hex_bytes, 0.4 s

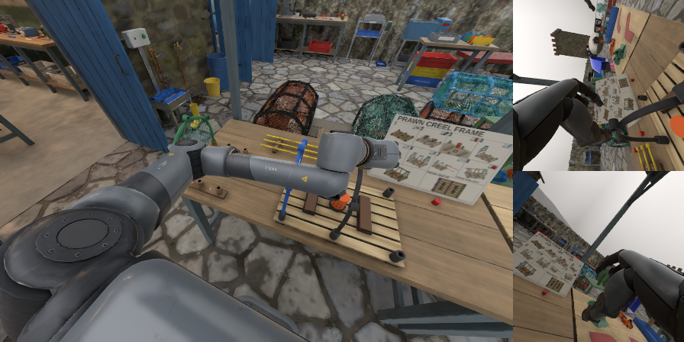R 635 325 39, 40 74 53, 44 -67 60, 52, tips 16 0 124, 28 92 125, 6 44 75, -13 40 66. L 323 339 347, 33 69 64, -94 26 20, 31, tips 17 -13 123, 26 -78 125, 6 -44 71, -13 -41 64. Base. Camera 657, 0 74 67, 100 0 0

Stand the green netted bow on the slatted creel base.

8008008008008008007618008008008008008008008008008008008005A995C4767728A1788AC880080080080080080080080581480280380C800800800
